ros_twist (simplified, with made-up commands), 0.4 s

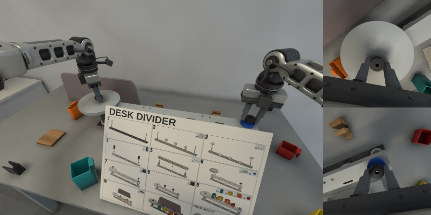R 564 -200 910, -1 0 -100, -13 -99 0, 32. L 551 420 912, 0 0 -100, -71 -70 0, 32. Base. Head 14 38. Camera 123 21 1250, 76 19 -62, 25 -97 0

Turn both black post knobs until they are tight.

right_twist: {linear: {x: 0.000, y: 0.000, z: 0.000}, angular: {x: -0.01, y: -0.01, z: -2.00}}
right_gripper: {position: 0.026}
left_twist: {linear: {x: 0.001, y: 0.001, z: 0.000}, angular: {x: -0.02, y: 0.01, z: -2.01}}
left_gripper: {position: 0.026}
cmd_vel: {linear: {x: 0.000, y: 0.000}, angular: {z: 0.000}}
head: {pan: 0.00, tilt: 0.00}
